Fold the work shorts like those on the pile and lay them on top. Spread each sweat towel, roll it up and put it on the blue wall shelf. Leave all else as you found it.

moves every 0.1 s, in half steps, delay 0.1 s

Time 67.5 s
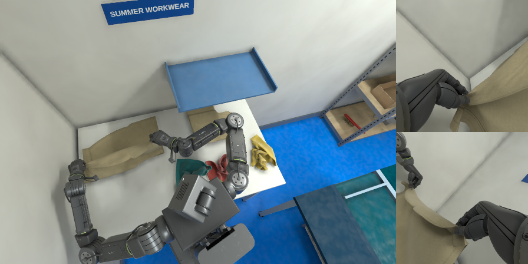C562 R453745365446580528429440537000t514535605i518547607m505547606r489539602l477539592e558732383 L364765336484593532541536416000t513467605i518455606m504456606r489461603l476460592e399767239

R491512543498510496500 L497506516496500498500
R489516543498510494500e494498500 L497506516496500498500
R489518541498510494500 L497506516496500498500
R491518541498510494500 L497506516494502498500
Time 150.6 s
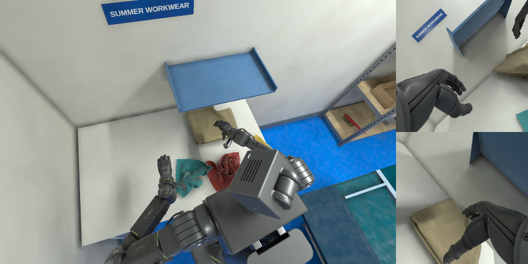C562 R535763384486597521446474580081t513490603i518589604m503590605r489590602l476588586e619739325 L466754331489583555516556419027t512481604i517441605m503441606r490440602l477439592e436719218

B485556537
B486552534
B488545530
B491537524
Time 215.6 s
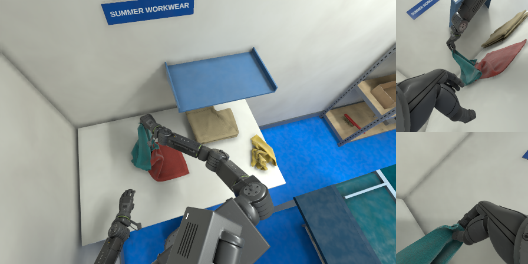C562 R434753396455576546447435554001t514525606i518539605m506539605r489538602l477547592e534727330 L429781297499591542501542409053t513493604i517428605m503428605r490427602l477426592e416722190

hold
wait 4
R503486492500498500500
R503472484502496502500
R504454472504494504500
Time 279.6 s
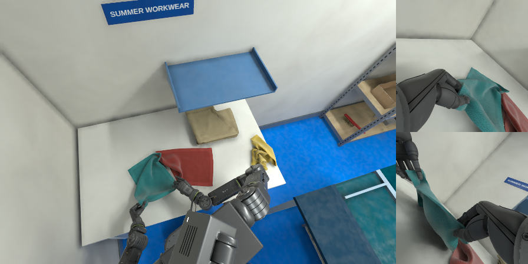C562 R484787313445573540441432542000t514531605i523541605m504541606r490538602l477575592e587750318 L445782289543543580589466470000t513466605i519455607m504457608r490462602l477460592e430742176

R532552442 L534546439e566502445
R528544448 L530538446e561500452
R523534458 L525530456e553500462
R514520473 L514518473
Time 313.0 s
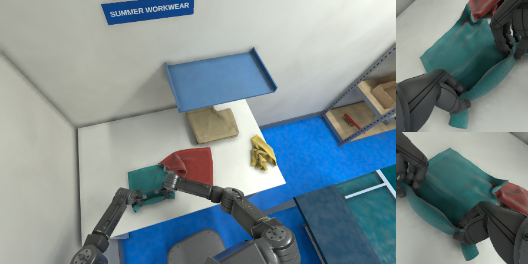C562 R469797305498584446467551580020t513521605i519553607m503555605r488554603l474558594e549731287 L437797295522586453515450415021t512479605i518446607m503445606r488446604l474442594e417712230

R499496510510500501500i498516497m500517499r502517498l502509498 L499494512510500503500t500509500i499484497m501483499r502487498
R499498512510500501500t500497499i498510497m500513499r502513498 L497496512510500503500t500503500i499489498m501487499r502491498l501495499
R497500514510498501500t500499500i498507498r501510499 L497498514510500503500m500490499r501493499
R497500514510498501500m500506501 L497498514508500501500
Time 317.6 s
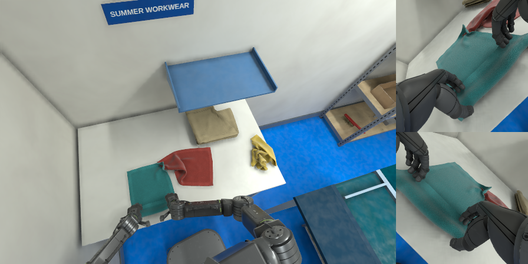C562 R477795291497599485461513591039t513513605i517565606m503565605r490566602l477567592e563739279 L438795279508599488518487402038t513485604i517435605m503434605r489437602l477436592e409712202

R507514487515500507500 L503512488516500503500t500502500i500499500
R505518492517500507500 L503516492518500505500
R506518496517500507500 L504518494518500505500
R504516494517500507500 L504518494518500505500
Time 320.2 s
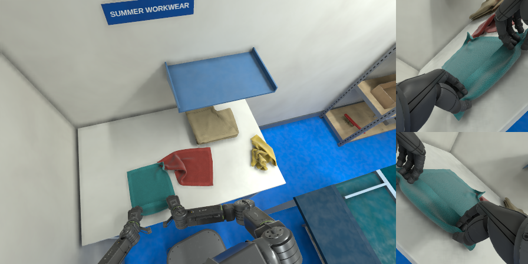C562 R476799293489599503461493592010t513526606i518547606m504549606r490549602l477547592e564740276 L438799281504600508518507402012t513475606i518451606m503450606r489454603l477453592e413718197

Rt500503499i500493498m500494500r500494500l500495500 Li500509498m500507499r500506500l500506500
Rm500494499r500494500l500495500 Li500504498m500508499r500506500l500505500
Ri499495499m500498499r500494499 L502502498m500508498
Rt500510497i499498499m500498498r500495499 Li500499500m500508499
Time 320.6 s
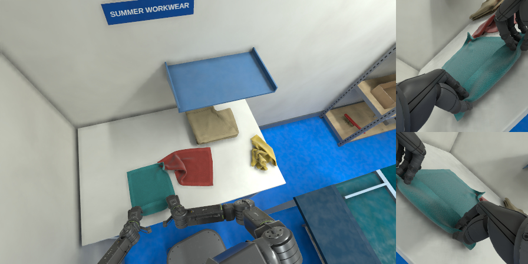C562 R476799294489599503461493592006t513525606i518542605m504545606r490542603l476541592e564740276 L438799281504600508518507402010t513479606i518457606m503455607r489460603l476459592e413718197

Rt500515496i499496498m500497498 Lt500487497i500505498m501503498
Rt501519494i499495497m500496498 Lt500481495i499508497m501504497
Rt501518495 Lt500477494i499509497m501504497
Lt500478494
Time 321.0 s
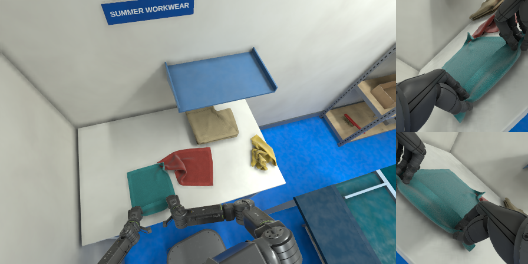C562 R476799294489599503461493592004t513526605i517541605m503546605r489539602l476540592e564740276 L438799281504600508518507402007t514478606i518460605m503457606r489462603l476460592e413718197

hold
Rt501518495
R502498500496500498500m500495499 L500498500498500500500
R502492502492500499500 L500494502494500500500
R500486506488500497500t501518494i500494498m501494498 L498486506488500499500
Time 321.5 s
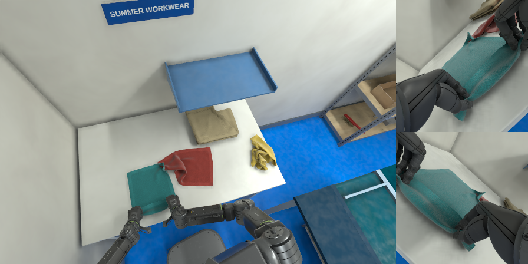C562 R476799293490599502460494592004t513527606i517541605m503546606r489539602l476540592e564740277 L438799281504600507518506402006t515476606i518459605m503457606r489462603l476460592e412717197

R501478512484500495500 L499476510484500497500e480472534
R499474514479500493500t501519494i500493497 L497472512480500495500
R499474516477500494500 L497472514478500496500
R499478516476502496500 L497476514476498496500
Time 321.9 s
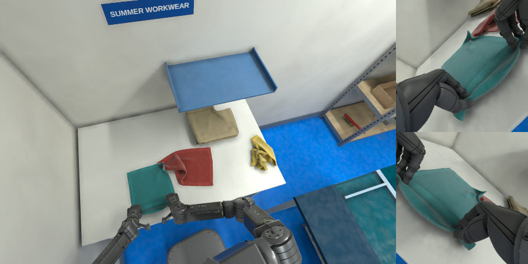C562 R476796295493599493460504592002t513529605i518543606m504545606r490539602l476540592e564739280 L437796283506600498518497402006t515476606i518459605m503457606r489462603l476460592e409713203

R499480518476502496500 L497480516475498494500
R497482520476502496500 L495482518475498494500
R498486522476502496500 L495486520475498494500
R498488522478502498500 L493488521477498494500
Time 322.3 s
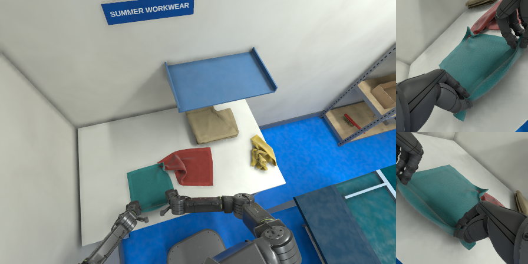C562 R475793298495598479462518591002t513530605i518543606m504545606r490539602l476540592e562737283 L436793285509598484519483403006t515476606i518459605m503457606r489462603l476460592e408710209

R497492518482502497500 L497492518482498495500
R499496512488502499500 L497494512488498497500
hold
R502498500 L502498502
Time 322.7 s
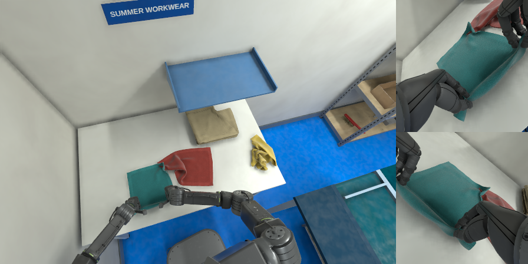C562 R474792301496595469463527589002t513530605i518543606m504545606r490539602l476540592e561735285 L435792288512596475519473406006t515476606i518459605m503457606r489462603l476460592e409709214

hold
hold
hold
hold
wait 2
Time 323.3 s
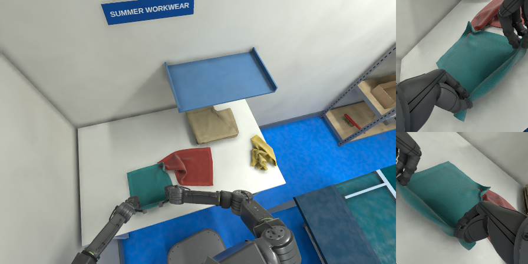C562 R474792301496595469463528589002t513530605i518543606m504544606r490539602l476540592e561735285 L435792288513596474519472406006t515476606i518459605m503457606r489462603l476460592e409709214

R504500500
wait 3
R502498504496502498500 L500496504496500498500
R499496510494502498500 L499496510494500498500
R495496518490502497500e483484519 L495496520490500497500
R494496527486502497500e480476528 L494496527488500495500
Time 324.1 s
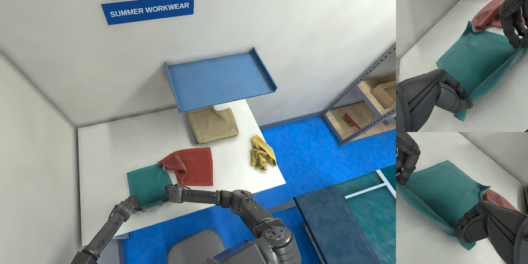C562 R474792302497594466464531588002t513529605i518543606m504544606r490539602l476540592e559734286 L435791289513595472519469407006t515476606i518459605m503457606r489462603l476460592e409709217

R492496535486504497500e477470536 L492496533486500495500
R493498537486504497500e475466538 L491498537486500497500
R493502539488502497500e473464536 L491502539488500497500
R493506539e470470526 L491506541
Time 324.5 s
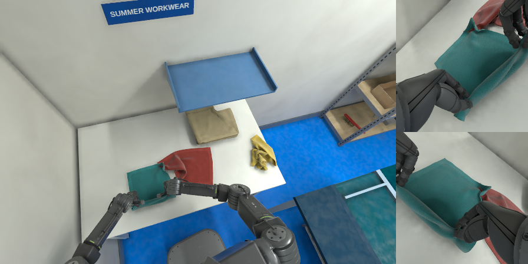C562 R472792308498591458467539586002t513529605i518543606m504544606r490539602l476540592e556729292 L433791295516592464518461409005t515476606i518459605m503457606r489462603l476460592e412709224

R491514539 L493512537
R490518535502500500500 L494518532502500502500
R494518527504500502500 L496518526
R497516516 L497516518504500502500
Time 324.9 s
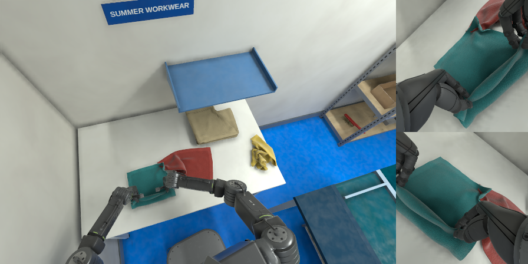C562 R471794314498590457467540586002t513529605i518543606m504544606r490539602l476540592e551727293 L432794301516592463518461410005t515476606i518459605m503457606r489462603l476460592e416710230

R499510508504500502500 L501510510504500502500
hold
hold
hold
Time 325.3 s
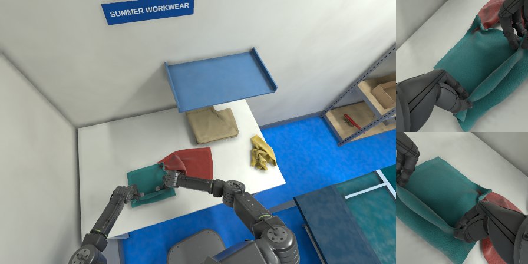C562 R470796315498591459466538586002t513529605i518543606m504544606r490539602l476540592e550727293 L431796302516592465518462409005t515476606i518459605m503457606r489462603l476460592e417711231

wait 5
R500500504504500502500t500513496i499494498m500497499r500502501l500502500 L502498502504500502500t499483495i499505498m500502499r500498500l500498500
R499500508508498501500t500502498i499504500m499506500r499511502l498509501 L501498508508500503500t498493498i500494501m500493500r499487501l498490501
R499500508512496501500t499490499i499517501m499513499r499518501l499522501 L501498510512502503500t498505499i500483502m500484500r500478500l499480501
R499500508514496501500t499485499i499519500m500517499r500519500l501522500 L501500508514502503500t498510499i499483500m500482500r500481500l501477500
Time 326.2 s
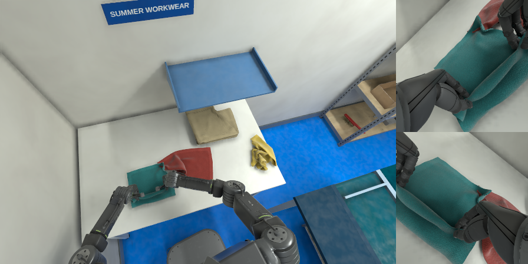C562 R470796316498592461466535587005t513529605i518546606m504548606r489545604l475546592e550727293 L431796303515593467518465408009t514475605i518455606m503453606r489454603l475454593e417712230

R498498506514496503500t499485500i500517499m500514500r501512499 L500500506514502505500t498512499i499481498m500484499r501490499
R500498506514498503500t500492500i500508499r501509499l501507499 L500498506514502505500t499507499i500489498m500492499r501492499
R500498506514498503500i500503499l501503499 L501498508514502505500t500502500i500495500
R499498508516498503500 L501498508512500505500l500499499
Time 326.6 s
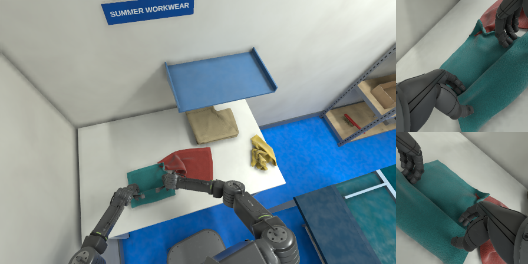C562 R469796318497595469464528589037t512515604i518564606m503563605r490562603l476565592e551727292 L431796305512596475518473405038t512486604i518435605m503435605r490438602l477435592e416712228

R499498508516496501500 L501498508512500505500m500501500r500499500
R499500508514496501500r500501500 L500498506512502505500
R498500506514496501500 L500500506514502505500
R500500504514498503500 L500500504514502503500
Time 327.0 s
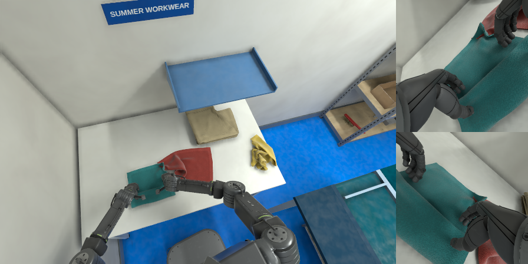C562 R469796319497597477462520590037t512514604i518564605m503564605r490564602l477566591e551727292 L430796307509598482518480404038t512486605i518436606m503436605r490435602l477434591e416713227

hold
L500498500506500502500
hold
hold
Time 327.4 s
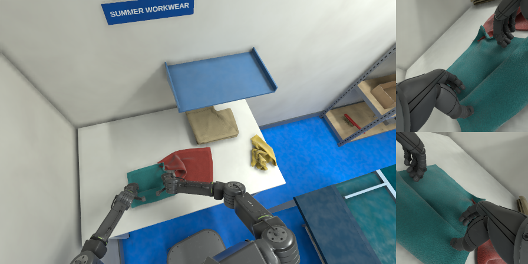C562 R469796320496598482461515591037t512514604i518564605m503564605r490565602l477566591e551728292 L430796307508599487518486403037t512486605i518436606m503436605r490435602l477434591e416714225

hold
hold
R502502496504500500500 L504502498500500502500
R504506494506500500500 L504506496502500502500
R503508492508500499500 L504510494504498504500
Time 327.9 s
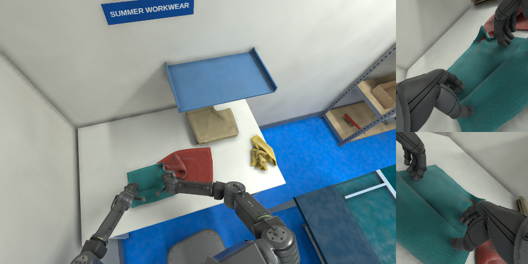C562 R468797320496599483461514591037t512514604i518564605m503564605r490565602l477566591e551728291 L430796307508599487518486403037t512486605i518436606m503436605r490435602l477434591e416714225

R505510492508502499500 L502510494506498504500
R505510492510502499500 L502510494506498504500e502506498
R505510492510502499500 L502510494506498504500
hold
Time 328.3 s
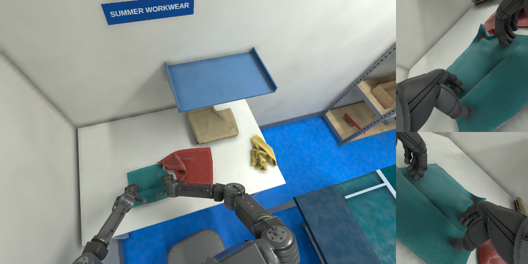C562 R469799319497599488462510592037t512514604i518564605m503564605r490565602l477566591e551730290 L430798307506599491519490402037t513486605i518436606m503436605r490435602l477434591e416715224

hold
hold
hold
R506502494498500500500t500502500i500498500m500497500r500497500l500497500 L504500494498500500500t500497500i500504500m500502501r500503500l500504500
R507500489496500500500t500505500i500496500m500495500r500495500l500494500 L505500490t500495500i500506500m500504501r500505500l500506500
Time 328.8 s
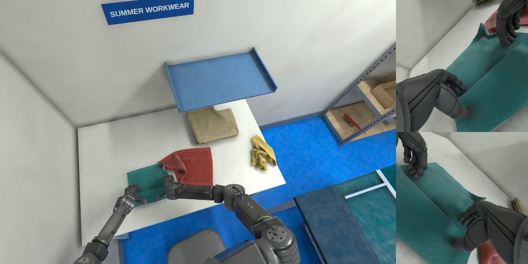C562 R469799319497599490462508592036t513515604i518564605m503564605r490564602l477566591e551730289 L430799307505600492520491402037t513485605i518436606m503436605r490435602l477434591e416716224

R507500487496500498500i500496500m500495500r500494500 L505500488496500500500t500495500i500506500m500505501r500505500l500506500
R505500490494500498500t500503500i500496500m500495500r500494500l500495500 L505500490496500498500t500495500i500507500m500506500r500505500l500506500
R505500492494500498500t500503500i500496500m500495499r500494500l500495500 L503498492494500498500t500496500i500507500m500506500r500505500l500505500
R503500492494500498500i500496501m500495500r500494500l500495500 L503498492t500496500i500507500m500507500r500505500l500505500
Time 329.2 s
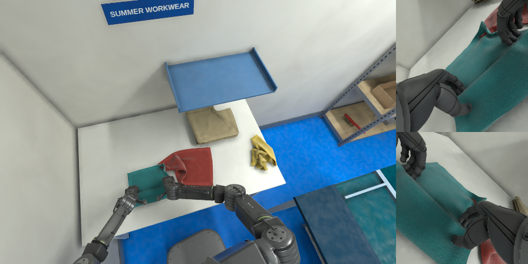C562 R470799317498599487462511592025t513521604i517560605m503558605r490557602l477559591e552730289 L430799305506599490520489403023t513479605i517444606m503442606r490442602l476442591e416715223

R505500492494500498500t500502500i500496500m500495500r500494500l500495500 L503498492496500498500t500496500i500507500m500506500r500505500l500505500
R505500492494500500500t500502500i500495500m500495500r500494500l500496500 L503500492496500500500t500496500i500507499m500507499r500505500l500505500
R505500492494500500500t500503501i500494500m500495500r500494500l500496500 L503500492494500500500t500495500i500507499m500507499r500505500l501505500
R504500494494500498500i500495500m500495500r500494500l500496500 L503498492494500500500t500495500i500507500m500506500r500505500l501505500
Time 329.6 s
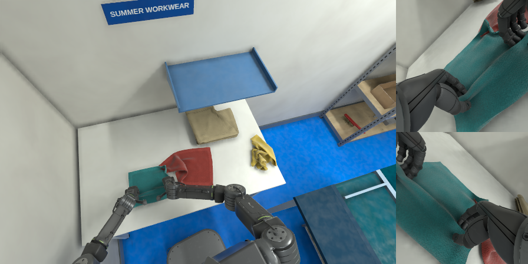C562 R470799316498599484462514592016t513524604i517554605m503552605r490550603l477553591e553730290 L431799304506599487520486403012t513475605i518452606m503450606r490448602l476448591e416715223

R504500496494500498500t499503500i500494500m500495500r500494499l500496500 L504498494494500498500t500494500i500506500m500505500r500505500l500505500
R502500498494500498500t499505500i500494500m500495500r500494499l500496500 Lt500493500i500507499m500506500r500505500l500504500
Rt499506500i500494500m500495500r500494499l500496500 Lt500492499i500508497m500506499r500505500l500505500
Rt500507499i500492499m500494499r500495500l500495500 Lt500496499i500507498m500507499r500505500l500505500
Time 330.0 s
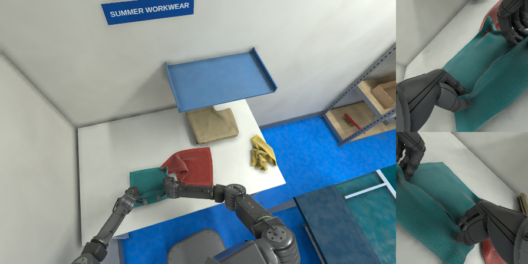C562 R470799315499598481462518591010t513526605i518549606m503547606r489544602l477548592e552730290 L431799303507598484520483403005t513473606i518455606m503456606r490454602l477454592e415714224

Rt500504499i500492498m500493499r500495500l500495500 Lt500490497i499506498m501503498r500507500l500506500
Ri500491498m500493499l500495500 Lt501485495i498508497m501504497
Rt500506499i500493498m500495499l500495500 Lt501480494i498510496m501504497
Rt500512497i499495498m501498498
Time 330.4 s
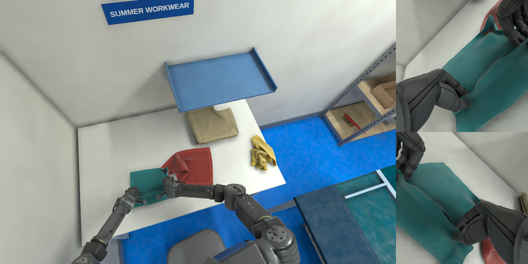C562 R470799315499598480462518591007t513523606i518544606m503543607r489539603l476542592e552730290 L431799303507598484520483403003t513473606i518457606m503457606r489461602l476460592e415714224

Rt501518495i499493497m501497497
Rt501521494i499491497m501495497
Ri499491497
hold
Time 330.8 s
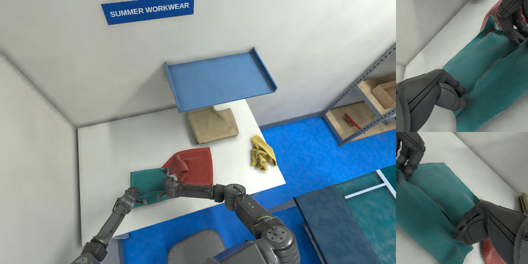C562 R470799315499598480462518591005t513526605i519544606m504544606r489539603l476539592e552730290 L431799303507598484520483403003t513472606i517456606m503456606r490462602l477461592e415714224

hold
Ri498491497
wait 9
R502502504502500500500i500492497m500495497r500500499l500501500
R501502508504500502500t501510497i500500499m499503499r500507500l498507501
R499502510t500497499i500513501m500513500r498520502l498518502
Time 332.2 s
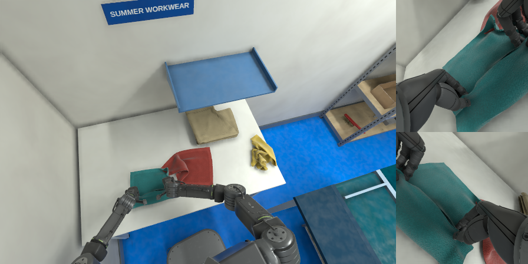C562 R470799315499598480462518591005t513526606i518544606m504544606r489540603l476540592e552730290 L431799303507598484520483403003t513472606i517456606m503456606r490462602l477461592e415714224

R499502508506500502500t500489499i500518500m500515499r500521500l500520501e492494505
R499502508t500487499i500518498m500515499r501513499l502518499
R500502506506500502500t500488499i500512498m500512499r502509498
R500502506506500502500t499492499i500508498m500509499r502507498l501506499
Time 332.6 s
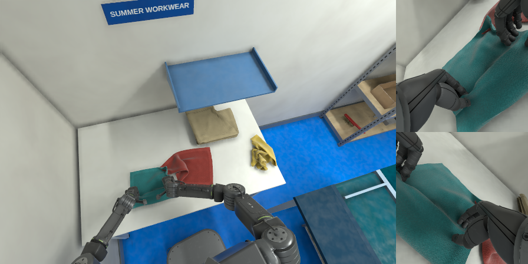C562 R470799317498599483462515591031t513517604i518561605m503560605r489560603l476562593e551729290 L431799303507598484520483403003t513472606i517456606m503456606r490462602l477461592e415714224

R500502506506500502500t499494499i500505499m500507500r501507499
R500502506506500502500t499496500i500503500r500502500
R498500506t500505500i500500501m500501501r499496501l500496500
R500500506506500502500t500511500i500496501m500499501r499494501
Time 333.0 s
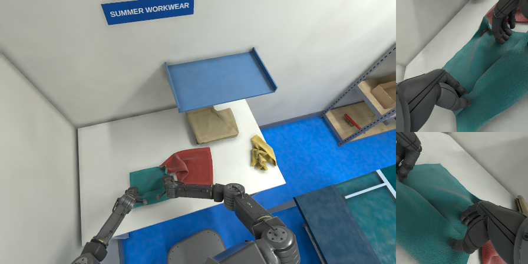C562 R469799318498599486462512592042t513512603i518567604m503565604r490566602l477566592e551729290 L431799303507598484520483403003t513472606i517456606m503456606r490462602l477461592e415714224

R500500504t501516499i500493501m500497501
R502500502506500502500i500494500
R502500500i500495500m500497500r500498500l500499500 L502500500
Rt500503500m500497500r500497500l500497500
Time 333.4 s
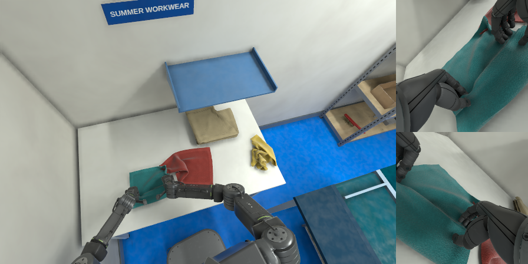C562 R469799319497599489462509592023t514525603i518560605m503563605r489560602l476562592e551729290 L431799303507598484520483403003t513472606i517456606m503456606r490462602l477461592e415714224

Rt499500500r500496500l500496500
Rt499499501m500498500r500496500l501496500
Rt499498501
Rl500498500
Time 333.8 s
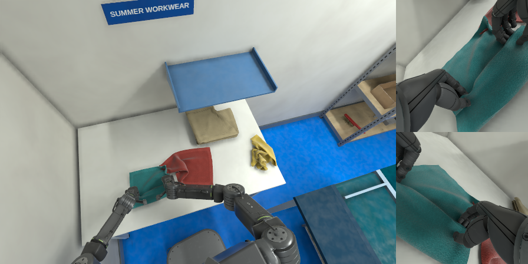C562 R469799319497599490462508592020t514526603i518558605m503559605r489556602l477557592e551729290 L431799303507598484520483403003t513472606i517456606m503456606r490462602l477461592e415714224

Rr500499500
Rt499496501i500502501m500501501r500501500l500501500
R502502500502500500500t499489501i500508501m500507501r500509501l500509501
R502502502t499480501i500514500m500514500r500516500l499516500
R500502502t499480501i500514500m500515500r500518499l500517499
R500502504t499482499i500511499m500512499l501510498
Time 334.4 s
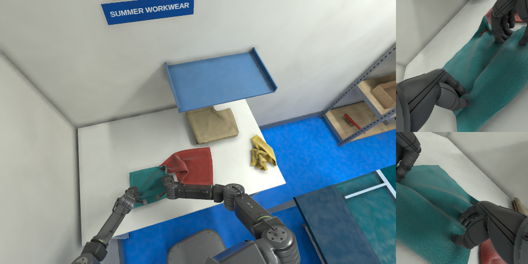C562 R469799319497599490462508592041t513514605i518568606m503568605r489567603l476569593e551729290 L431799303507598484520483403003t513472606i517456606m503456606r490462602l477461592e415714224

R500502504502500500500t500486499i500507499m500509500
R500502506t500488499i500506499m500508500r500503500l500503499
R498502506502500498500t500491499i500505500l500501500
Rt499494499i500503500m500506500
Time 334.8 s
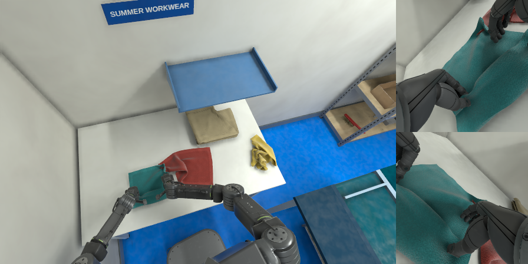C562 R469799320497600491462507592063t513501604i518577605m504575605r489576602l477577591e550729290 L431799303507598484520483403003t513472606i517456606m503456606r490462602l477461592e415714224

R500502504l500501500
Rt499504501i500497501m500500501r500496500l500497501
Rt500511501i500494500m500497500r500494500l500495501
R502502502t500516501i500492500m500496500
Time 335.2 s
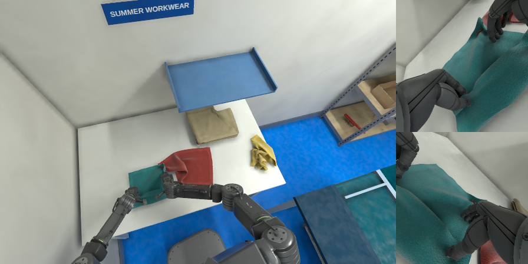C562 R468799320498600491462507592064t513499604i518577606m504575605r489574602l477575592e549729290 L431799303507598484520483403003t513472606i517456606m503456606r490462602l477461592e415714224

hold
Ri500495500m500496500r500497500l500497500
Ri500496500m500496500r500495500l500496500
Rt500503499r500495500l500495500
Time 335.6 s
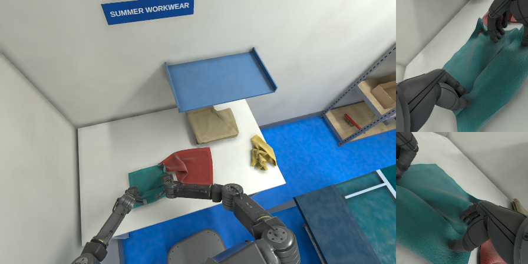C562 R468799321498600491462507592047t513510605i518570605m504570605r489569602l477570592e549729290 L431799303507598484520483403003t513472606i517456606m503456606r490462602l477461592e415714224

Rm500497500r500495500
Ri500498500r500496500l500497500
Rt500502500m500498501l500497500
Rr500498500
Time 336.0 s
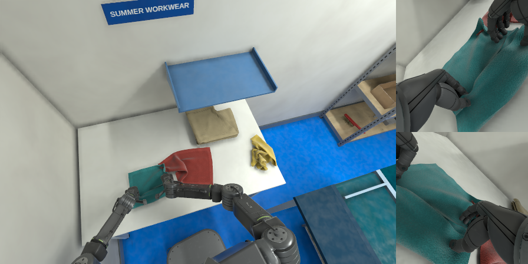C562 R468799321498600491462507592044t513511604i518567605m504567605r489563602l477565592e549729290 L431799303507598484520483403003t513472606i517456606m503456606r490462602l477461592e415714224

Rt500501500r500498500
Ri500499500m500499500l500499500
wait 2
R502502498504500502500
R504500498506500504500r500501500l500501500
R504500498512500505500i500501500m500501500r500504500l500504500
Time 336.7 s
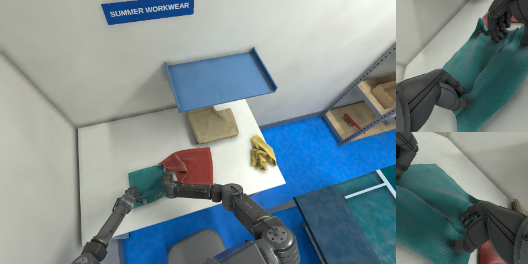C562 R468799321498600492462506592043t513510604i518567605m504566605r489561602l477563592e549729290 L431799303507598484520483403003t513472606i517456606m503456606r490462602l477461592e415714224

R506498496514500505500t500501500m500502500r500507500l500506500
R506498496519500507500l500505500
R506498494519500507500
R509498483517500507500
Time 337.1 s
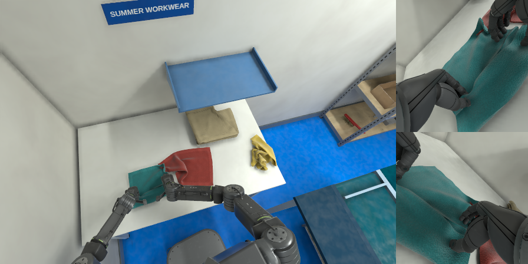C562 R468799320495600500462498592044t513511604i518567605m504567605r489567602l476569592e552731289 L431799303507598484520483403003t513472606i517456606m503456606r490462602l477461592e415714224

R512498473515500507500t499500501
R512500467
R510500469506500504500
Rt499496500
